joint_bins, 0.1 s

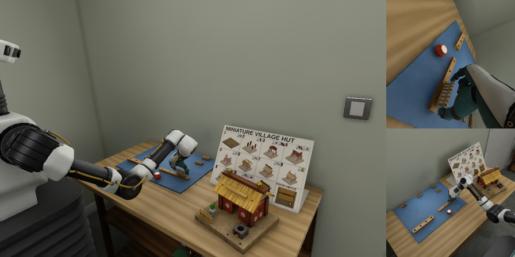R joints 45 6 71 42 -91 -91, 633 -177 53, 38 0 -92, 1 100 0, 45, tips 15 5 124, 15 88 125, 6 44 66, -10 40 58, -21 40 53. Torso joints 322. Base. Camera -195 -898 665, 75 57 -33, 59 -81 -5

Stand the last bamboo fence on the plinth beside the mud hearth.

130 128 133 129 122 133 82 128 128 128 128 128 128 128 128 127 128 128 128 128 128 128 128 128 128 128
